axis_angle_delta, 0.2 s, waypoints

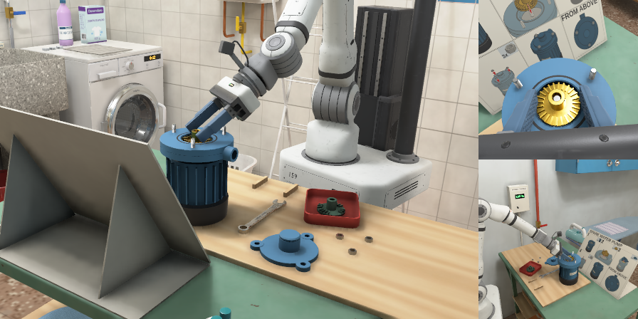R 603 55 189, 74 -28 -62, -35 -94 0, 52. Base. Camera 1234 792 493, -67 -66 -35, -71 71 3

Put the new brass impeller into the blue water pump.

position: 0.1 0.2 0.2; rotation: 0.18 -0.43 0.88 0.1; gripper: 5.3
base: 0.0 0.0 0.0
